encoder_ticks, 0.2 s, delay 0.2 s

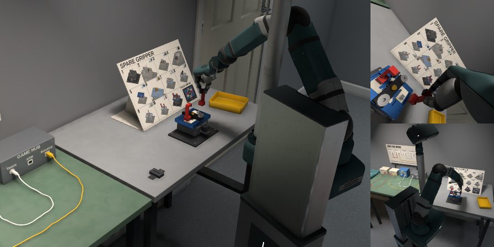R joints -90 34 97 6 -19, 55 644 183, 20 12 -97, -27 96 7, 3, tips 15 33 124, 16 57 126, 7 45 64. Torso joints 697. Base. Camera -1063 -760 1017, 52 70 -49, 82 -57 6
1022,2440,3153,2116,1828,3,15,33,124,16,57,126,7,45,64,697,0,0,2048

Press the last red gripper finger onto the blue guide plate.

1002,2435,3176,2095,1830,0,16,42,122,18,48,123,7,45,64,697,0,0,2048
